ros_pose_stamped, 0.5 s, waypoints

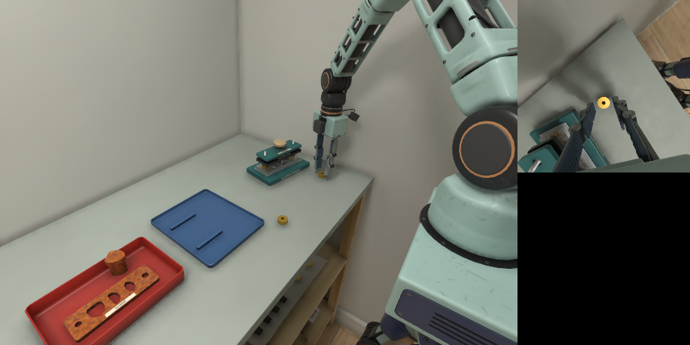R 421 -322 44, -1 1 -100, -91 41 1, 40. Base. Camera 98 471 514, 51 -68 -52, -80 -61 1
pose: {position: {x: 0.4214, y: -0.3220, z: 0.0444}, orientation: {x: 0.545, y: -0.838, z: -0.004, w: 0.001}}
gripper: {position: 0.0403}
base: {forward: 0.0000, left: 0.0000, turn_left: 0.000}

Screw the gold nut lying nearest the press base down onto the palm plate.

pose: {position: {x: 0.4211, y: -0.3225, z: 0.0247}, orientation: {x: 0.545, y: -0.838, z: -0.004, w: 0.001}}
base: {forward: -0.0001, left: -0.0002, turn_left: -0.001}
